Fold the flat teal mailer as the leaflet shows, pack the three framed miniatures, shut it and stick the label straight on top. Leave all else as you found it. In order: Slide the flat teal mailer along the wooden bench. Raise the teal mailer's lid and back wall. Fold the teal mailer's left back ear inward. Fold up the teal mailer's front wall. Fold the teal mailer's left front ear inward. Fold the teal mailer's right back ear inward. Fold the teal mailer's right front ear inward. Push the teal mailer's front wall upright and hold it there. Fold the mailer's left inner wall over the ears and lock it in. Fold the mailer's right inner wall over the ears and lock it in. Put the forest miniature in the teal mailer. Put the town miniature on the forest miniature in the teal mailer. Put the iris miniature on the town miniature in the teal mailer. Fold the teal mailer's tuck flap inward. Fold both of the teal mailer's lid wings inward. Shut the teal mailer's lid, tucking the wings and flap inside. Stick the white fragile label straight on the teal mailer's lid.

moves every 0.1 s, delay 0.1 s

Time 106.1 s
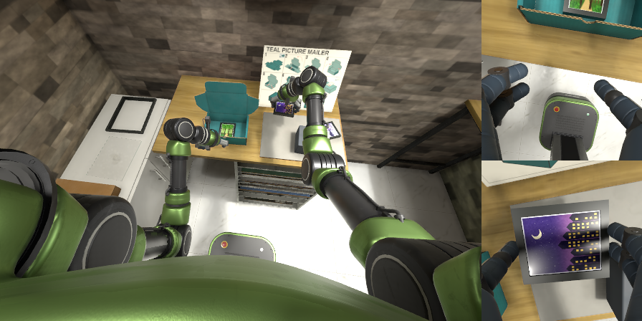C563 R549671408509596527598497479094t500446645i512556647m488557646e556627304 L467672353501594534600500496072t500545645i512456646m488457646e443657257

R467438515502497501500
R466439514502497501500
R463440511502496501500
R460443509501495501500
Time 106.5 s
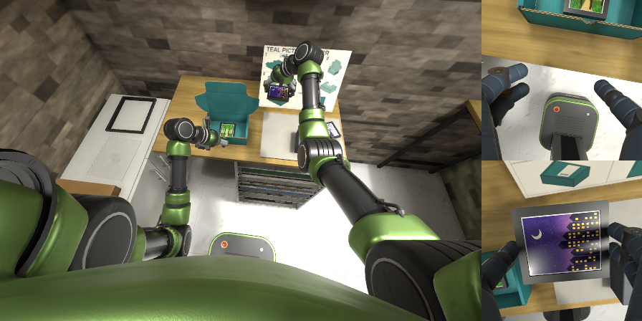C563 R539651414507596529598498482094t500446645i512556647m488557646e552619311 L467672353501594534600500496072t500545645i512456646m488457646e443657257

R455446505501494501500
R450450501500494501500
R445457493499494500500
R443465486499494500500
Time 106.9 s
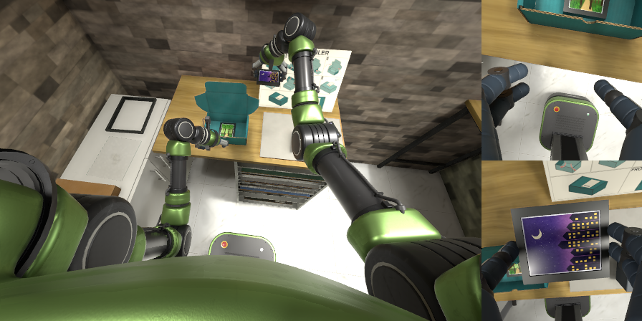C563 R524633417504595530599499488094t500446645i512556647m488557646e546609317 L467672353501594534600500496072t500545645i512456646m488457646e443657257

R442475475498495500500
R443486466498497500500
R448500457498498500500
R454513453
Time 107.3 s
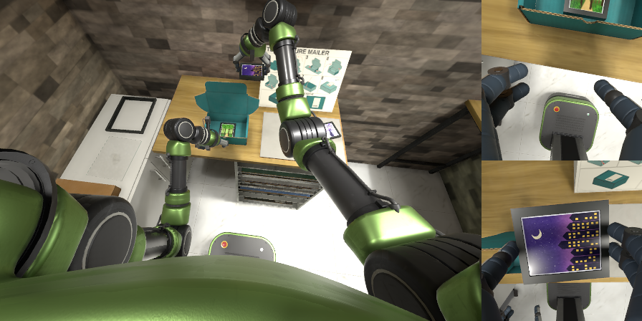C563 R506624411503596528600499494094t500446645i512556647m488557646e536607317 L467672353501594534600500496072t500545645i512456646m488457646e443657257

R462529453499501499500
R468541457
R473552466499502500500
R477559474
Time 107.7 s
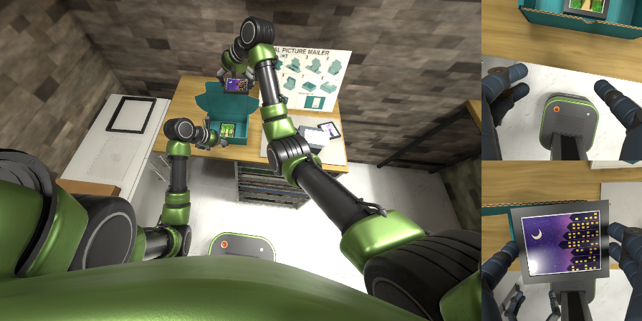C563 R492631397504596527600498494094t500446645i512556647m488557646e530619308 L467672353501594534600500496072t500545645i512456646m488457646e443657257

R480563485499502500500
R482566492
R484567499
R486568503501501500500
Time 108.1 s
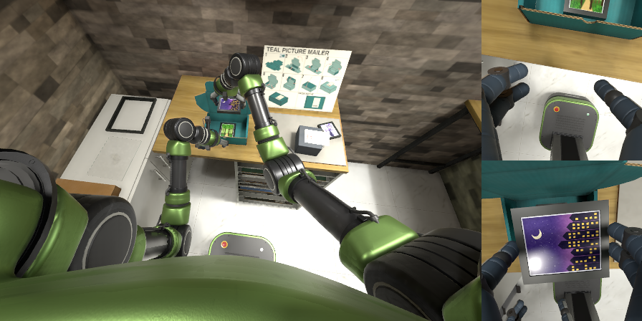C563 R484652391505596526600497492094t500446645i512556647m488557646e528628299 L467672353501594534600500496072t500545645i512456646m488457646e443657257

R487567506
R490566508502501500500
R493561507501501500500
R497555505
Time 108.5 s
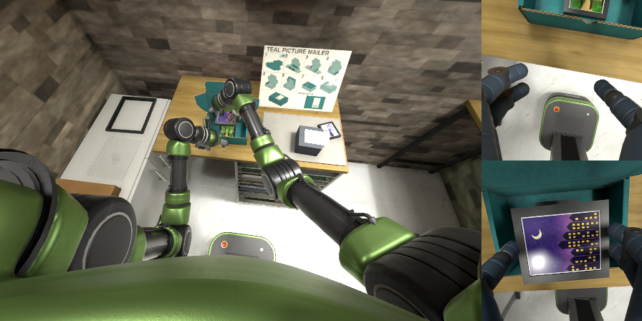C563 R479674393505596526600497491094t500446645i512556647m488557646e527630297 L467672353501594534600500496072t500545645i512456646m488457646e443657257

R500546503
R501539501
R502529501
R501520500
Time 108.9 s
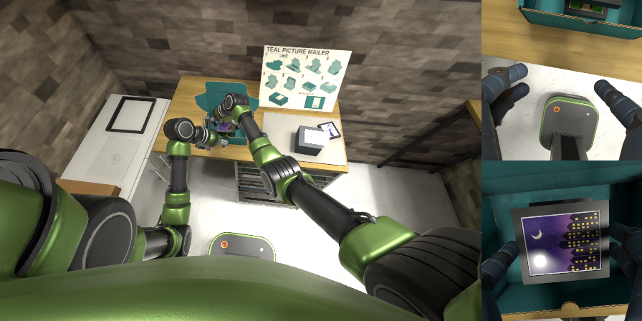C563 R479693395506596526599497490094t500446645i512556647m488557646e526627299 L467672353501594534600500496072t500545645i512456646m488457646e443657257

R501511499
hold
hold
hold
